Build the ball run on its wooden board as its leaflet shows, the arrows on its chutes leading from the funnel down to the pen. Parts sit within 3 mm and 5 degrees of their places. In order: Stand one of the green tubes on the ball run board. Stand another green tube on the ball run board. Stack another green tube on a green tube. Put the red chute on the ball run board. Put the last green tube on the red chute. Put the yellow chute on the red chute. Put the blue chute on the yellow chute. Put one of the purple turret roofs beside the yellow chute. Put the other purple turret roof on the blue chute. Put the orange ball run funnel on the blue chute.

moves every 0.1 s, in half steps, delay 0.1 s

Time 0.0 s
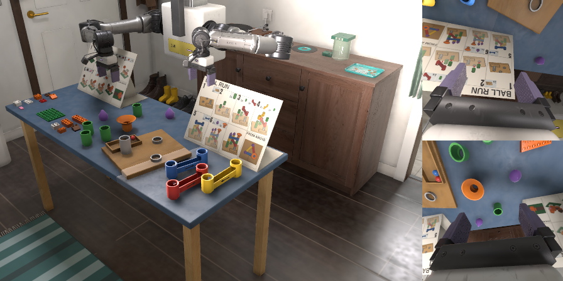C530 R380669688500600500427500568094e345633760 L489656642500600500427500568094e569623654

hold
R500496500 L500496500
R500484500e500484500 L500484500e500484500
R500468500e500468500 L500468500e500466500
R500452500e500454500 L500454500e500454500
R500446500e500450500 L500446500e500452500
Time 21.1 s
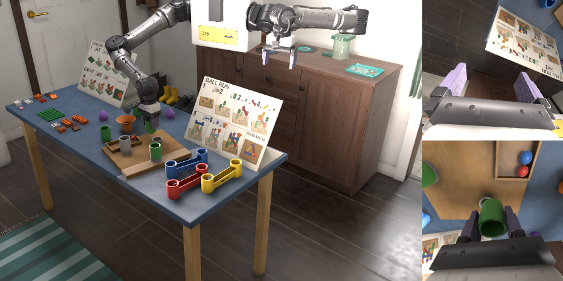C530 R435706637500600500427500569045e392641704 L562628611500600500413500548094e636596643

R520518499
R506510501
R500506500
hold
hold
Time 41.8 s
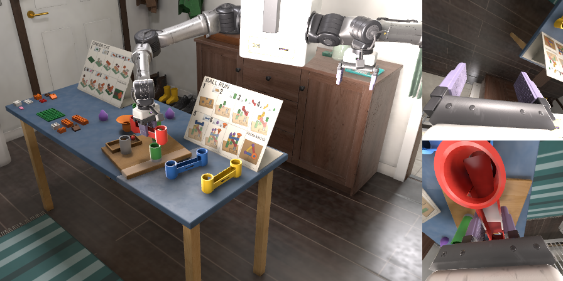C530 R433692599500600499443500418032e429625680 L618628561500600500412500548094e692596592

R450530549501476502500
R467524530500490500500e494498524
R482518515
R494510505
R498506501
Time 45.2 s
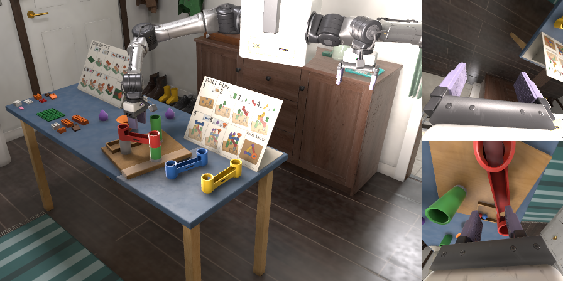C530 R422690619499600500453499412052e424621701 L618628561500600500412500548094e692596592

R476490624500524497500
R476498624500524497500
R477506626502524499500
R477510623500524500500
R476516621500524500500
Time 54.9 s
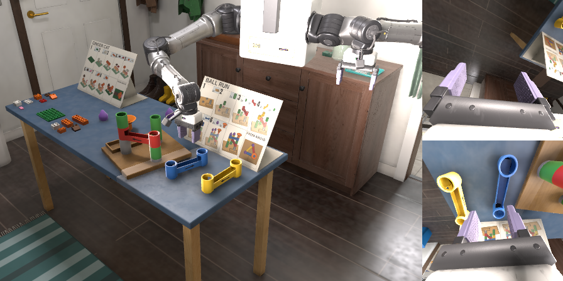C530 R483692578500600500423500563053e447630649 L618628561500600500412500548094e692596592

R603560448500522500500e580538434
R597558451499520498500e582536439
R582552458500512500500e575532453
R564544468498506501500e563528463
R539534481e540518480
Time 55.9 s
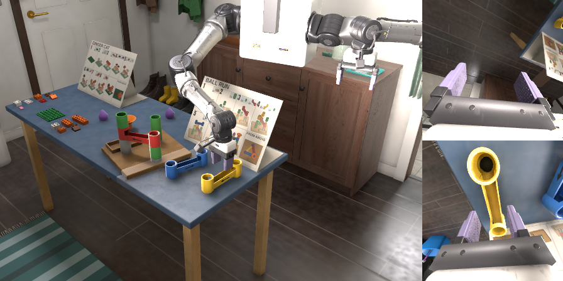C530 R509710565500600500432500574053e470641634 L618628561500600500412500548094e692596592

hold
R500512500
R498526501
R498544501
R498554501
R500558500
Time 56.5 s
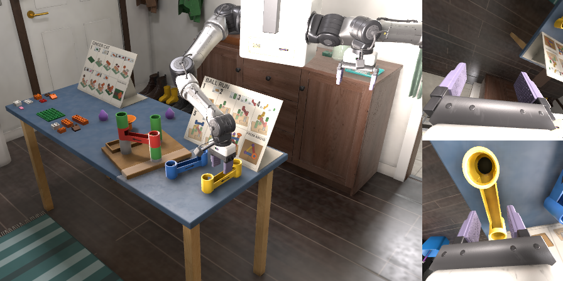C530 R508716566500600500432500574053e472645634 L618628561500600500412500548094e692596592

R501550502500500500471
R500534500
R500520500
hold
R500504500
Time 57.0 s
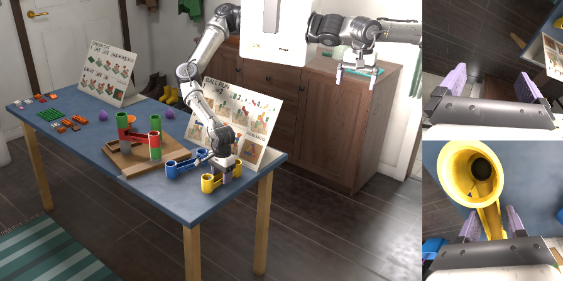C530 R508726566500600500432500574041e476650634 L618628561500600500412500548094e692596592

hold
R500500500500500500490
R500500500500500500490
R500500500500500500490
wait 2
R497486503
R492468506
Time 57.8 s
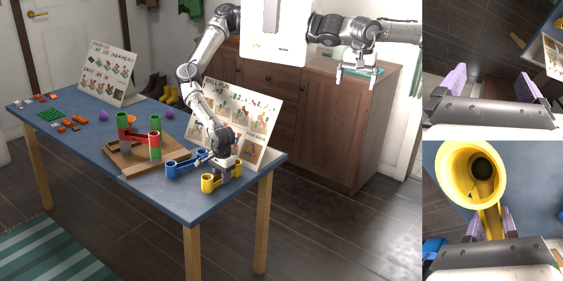C530 R508725566500600500432500574032e476649635 L618628561500600500412500548094e692596592

R476450518500494500500e451468512
R456440531500488500500e430460525
R435430546502476499500e412454542
R424426558502466499500e404450556
R417426563502460499500e405446564
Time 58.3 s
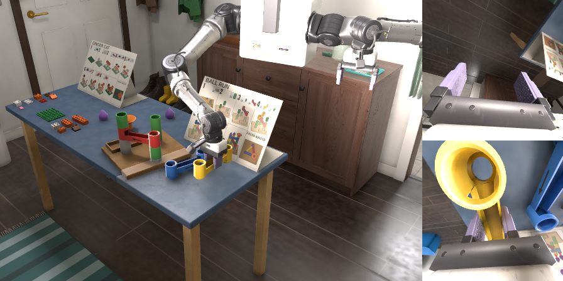C530 R496710575500600500422500562032e457639643 L618628561500600500412500548094e692596592

R414428566500460500500e411448568
R412432566500460500500e419450575
R410438570502458499500e426450583
R408444571502458499500
R407452572500458500500
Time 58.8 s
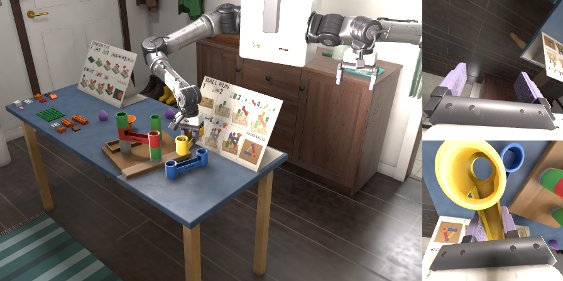C530 R474693592501600500405501530032e437626662 L618628561500600500412500548094e692596592

R402460573500458500500
R401466575501460502500
R402474573501464502500e464468592
R407480572500468500500e472470588
R422488562502478499500
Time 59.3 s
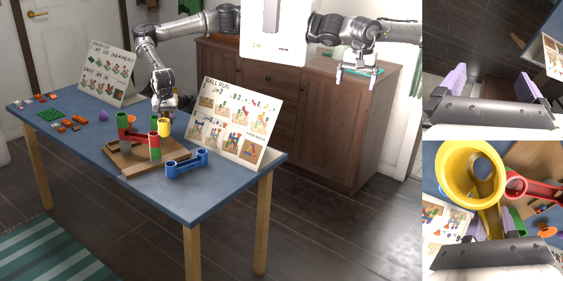C530 R449685611500600500400500497032e426618687 L618628561500600500412500548094e692596592

R437494550500488500500
R460502530
R479508515
R493508504
R498506501
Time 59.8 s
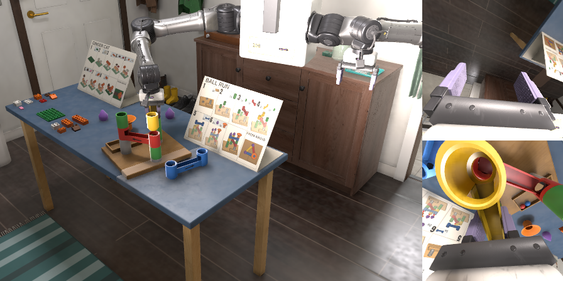C530 R439685619500600500400500491032e424617696 L618628561500600500412500548094e692596592

hold
hold
hold
R502510499
R502520499501500502500
R503526500
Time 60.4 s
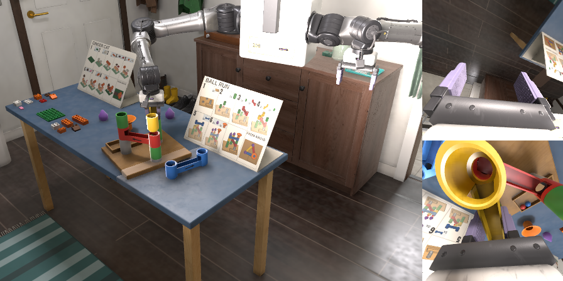C530 R439688619500600500400500491032e424618695 L618628561500600500412500548094e692596592

R502522499
R500520500
R500518500
hold
hold
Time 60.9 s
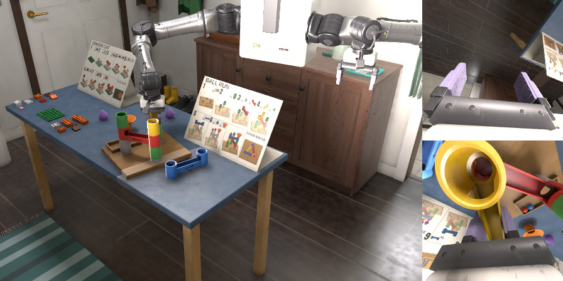C530 R439692618500600500400500491032e425620694 L618628561500600500412500548094e692596592

hold
R500504500500500500514
hold
hold
hold
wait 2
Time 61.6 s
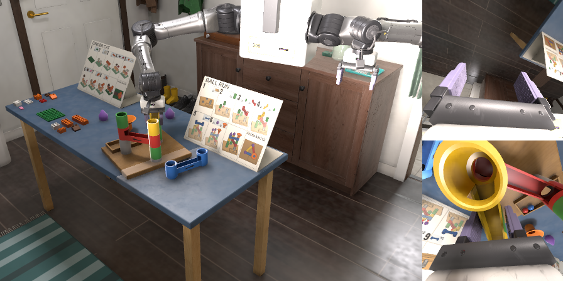C530 R439692618500600500400500491046e425620694 L618628561500600500412500548094e692596592

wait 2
R500482500
R501462502500502500500
R509444498500506500500
R519438495500512500507
R541456490500524500500e500480484
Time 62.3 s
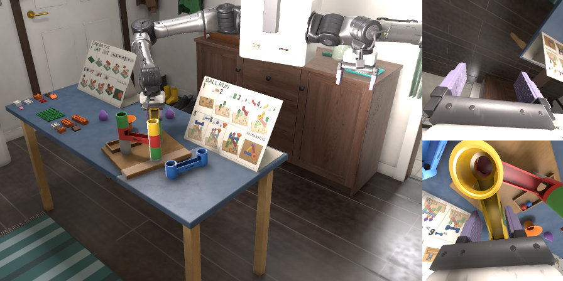C530 R441684618500600500400500494046e424617696 L618628561500600500412500548094e692596592

R564486486502536499500
R589520478502548499500
R600544467500560500500
R595560445500566500500
R581564425499568498500
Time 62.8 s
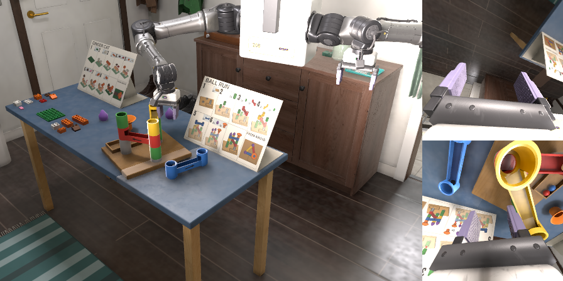C530 R460686612500600501406500534053e428622682 L618629561500600500412500548094e692596592

R563566406499570498500e548548398
R545566400500566500500
R528568417500550500500
R517566439498532501500
R507554471498514501500
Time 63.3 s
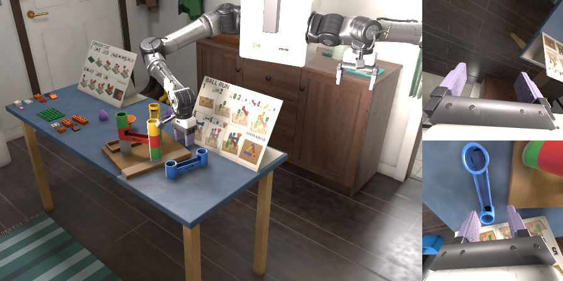C530 R473703590501600501436500577053e441634660 L618628561500600500412500548094e692596592

R501536489
R497518497
R497508500
hold
hold
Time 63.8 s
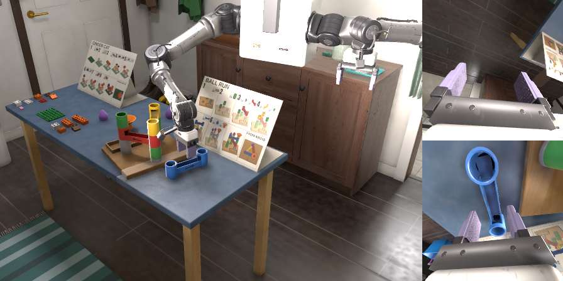C530 R474710588500600500439500579053e443637658 L618628561500600500412500548094e692596592

hold
R499512498
R499526498
R499544498
R499554498e516522492
R500558500
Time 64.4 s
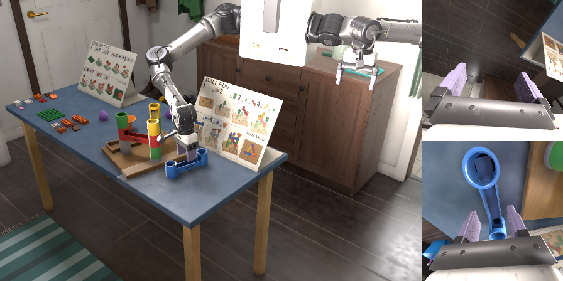C530 R473717587500600500439500579053e445641658 L618628561500600500412500548094e692596592

R500550500500500500471
R500534500
R498520501
R500508500
hold
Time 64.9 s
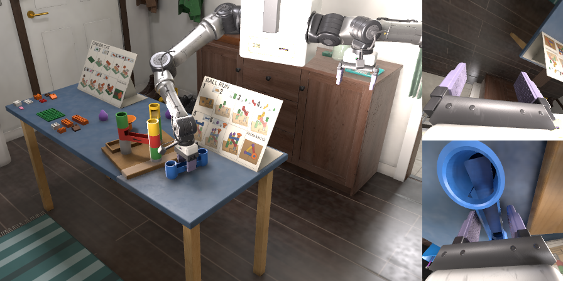C530 R473726587500600500439500579050e448645657 L618628561500600500412500548094e692596592

hold
R500500500500500500484
hold
hold
hold
R500484500
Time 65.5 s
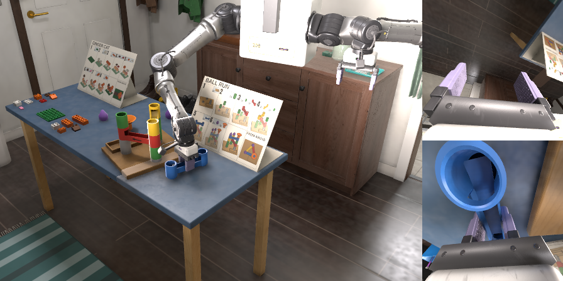C530 R473726587500600500439500579032e448645657 L618628561500600500412500548094e692596592

R500464500
R499436498
R499414498e474454503
R499394498e470442507
R497380503e468434508
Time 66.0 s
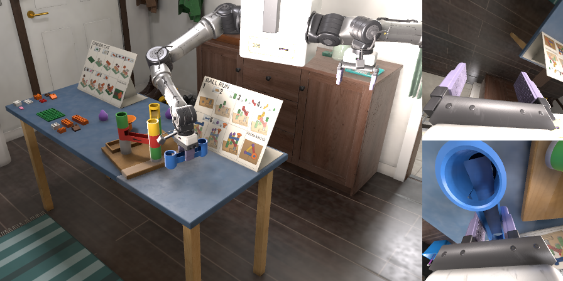C530 R474709587500600500439500579032e442636658 L618628561500600500412500548094e692596592

R491374508
R482376515501502502500
R469386523
R460400530500502500500
R447418539
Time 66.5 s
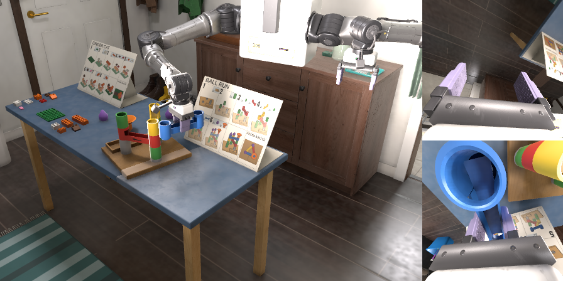C530 R468679592500600499440500580032e434621665 L618628561500600500412500548094e692596592

R436434548502502499500
R420446561e466466578
R408454568500502500500e466464591
R402472576500504500500
R400488577
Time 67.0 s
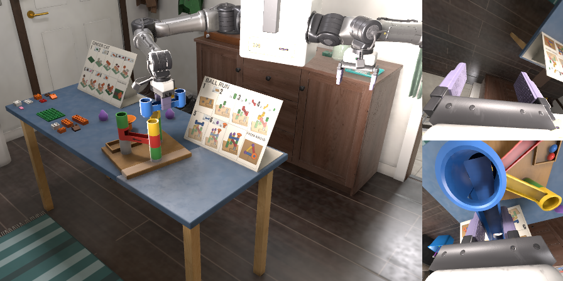C530 R447666608500600499441501581032e425613686 L618629561500600500412500548094e692596592

R400504577501502502500
R405516571501502502500
R418522561
R436522548
R462520529
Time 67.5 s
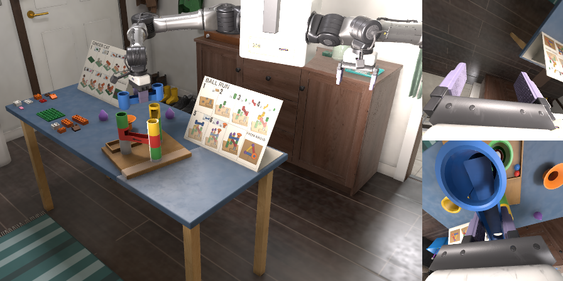C530 R425669625500600500442500582032e423613706 L618628561500600500412500548094e692596592

R482518515
R494512502
hold
R500502500
hold
hold
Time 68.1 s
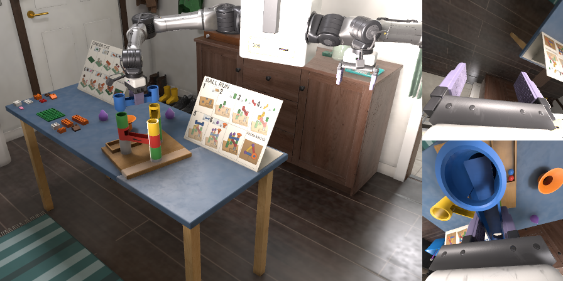C530 R422672626500600500443500582032e423614707 L618628561500600500412500548094e692596592

hold
R500510500e500496500
R500520500
R500524500
R502526499
R500522500
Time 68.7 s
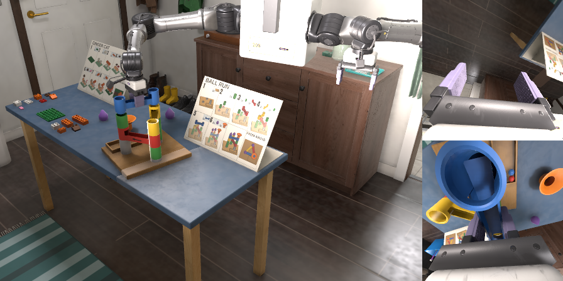C530 R422676627500600500443500582032e423615707 L618628561500600500412500548094e692596592

R499518498
hold
R500504500
hold
hold
R501504502500500500514
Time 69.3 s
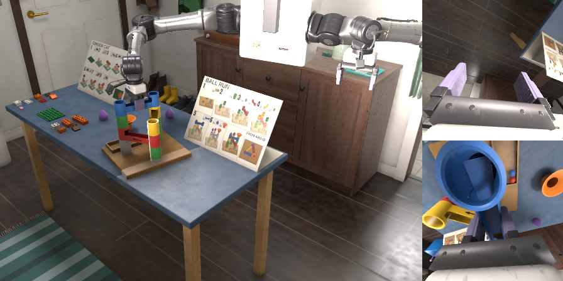C530 R422678626500600500443500582032e423616706 L618628561500600500412500548094e692596592

hold
hold
hold
hold
hold
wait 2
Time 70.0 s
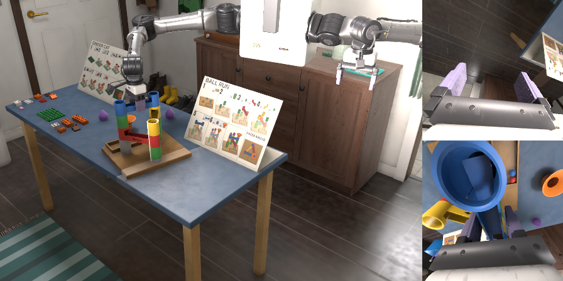C530 R422679626500600500443500582046e423616706 L618628561500600500412500548094e692596592

R500484500
R498466501
R494448505
R486440517500500500518
R469448538
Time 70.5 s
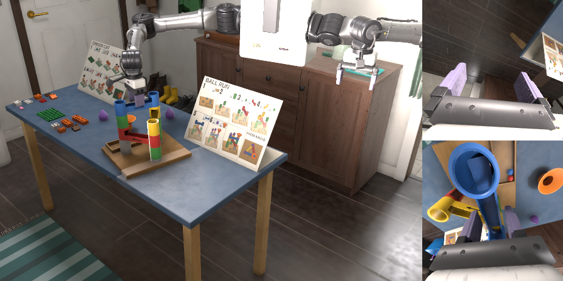C530 R421670628500600500442500582046e423613709 L618628561500600500412500548094e692596592

R453464560
R437486581
R428502591
R423520598
R423528598
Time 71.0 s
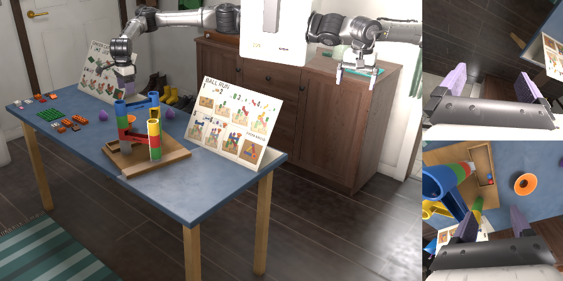C530 R405667648500600500442500582064e425610727 L618628561500600500412500548094e692596592

R424536597
R426540595
R427548594
R429552590
R431558589
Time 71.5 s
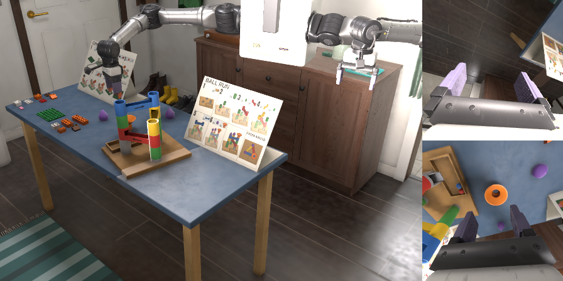C530 R386678672501600500442500582064e428610739 L618628561500600500412500548094e692596592

R432562587
R432568587
R434570583498502501500
R437574578
R444578570e492524465
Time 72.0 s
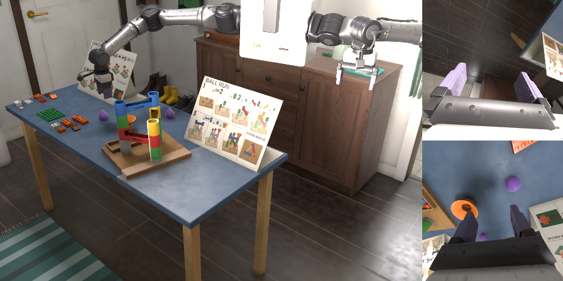C530 R369695694501600499443501582064e428614738 L618628561500600500412500548094e692596592

R457574554e492530460
R468562534
R485548520
R494530505
R499514498
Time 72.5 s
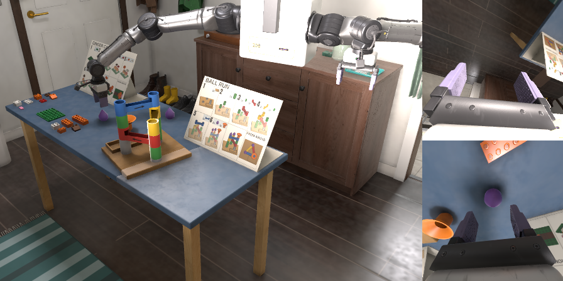C530 R362709703500600499443501582064e427621729 L618628561500600500412500548094e692596592

R500508497
hold
hold
hold
R498512501
R498526501
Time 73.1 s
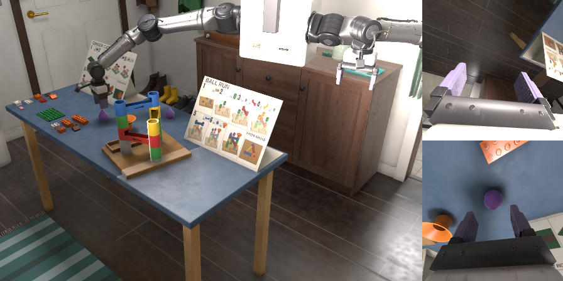C530 R362711703500600499443501582064e427622728 L618628561500600500412500548094e692596592

R500546500
R502558499501498502500
R503558500
R501550502501500502473
R498536501
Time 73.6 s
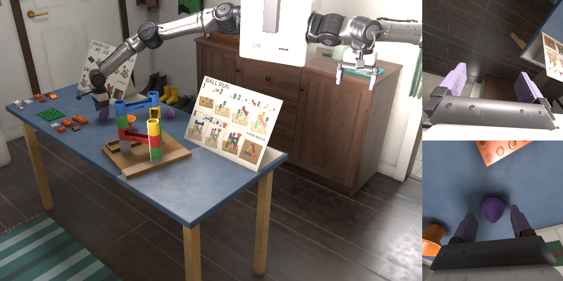C530 R362723703500600500443500582064e428632721 L618628561500600500412500548094e692596592

R499522498
R500510500
hold
hold
R500500500500500500490
